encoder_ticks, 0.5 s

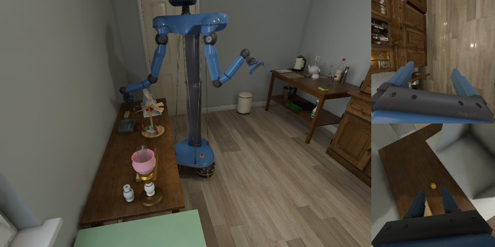R joints 67 14 64 -32 -86 -75, 134 -635 876, -52 -11 -85, -22 98 0, 42. L joints 92 6 140 0 -103 99, 68 648 1229, -2 68 -74, 17 -72 -67, 94. Torso joints 844. Base. Camera 1670 575 1668, -81 -31 -50, -33 94 -5
2806,2211,2777,1687,1068,1197,42,3092,2114,3643,2050,873,3172,94,844,0,0,2048

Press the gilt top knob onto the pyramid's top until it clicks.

2836,2238,2708,1689,1101,1227,42,3092,2114,3643,2050,873,3172,94,844,0,0,2048
